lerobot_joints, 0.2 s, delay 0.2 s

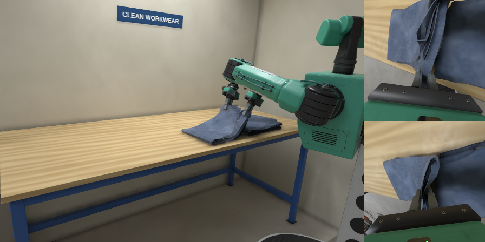R joints 76 41 -66 84 99 -89 -125, 651 -198 936, -5 44 -90, -24 -88 -41, 17. L joints 103 -15 -101 79 -90 101 74, 503 -157 934, 26 37 -89, -23 -87 -43, 12. Torso joints 543. Base. Camera -129 1176 1248, 62 -74 -25, -76 -65 5
{"right_j1.pos": 76.0, "right_j2.pos": 41.3, "right_j3.pos": -65.6, "right_j4.pos": 84.1, "right_j5.pos": 99.5, "right_j6.pos": -89.1, "right_j7.pos": -125.2, "right_grip.pos": 15, "left_j1.pos": 102.7, "left_j2.pos": -14.5, "left_j3.pos": -101.0, "left_j4.pos": 79.3, "left_j5.pos": -89.6, "left_j6.pos": 101.2, "left_j7.pos": 74.4, "left_grip.pos": 11, "t1.pos": 542.7, "forward.pos": 0.0, "left.pos": 0.0, "turn_left.pos": 0.0}

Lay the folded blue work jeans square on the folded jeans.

{"right_j1.pos": 76.0, "right_j2.pos": 41.2, "right_j3.pos": -65.6, "right_j4.pos": 84.0, "right_j5.pos": 99.5, "right_j6.pos": -89.1, "right_j7.pos": -125.2, "right_grip.pos": 9, "left_j1.pos": 102.7, "left_j2.pos": -14.4, "left_j3.pos": -101.0, "left_j4.pos": 79.4, "left_j5.pos": -89.6, "left_j6.pos": 101.2, "left_j7.pos": 74.4, "left_grip.pos": 6, "t1.pos": 542.8, "forward.pos": -26.6, "left.pos": -100.8, "turn_left.pos": -0.1}
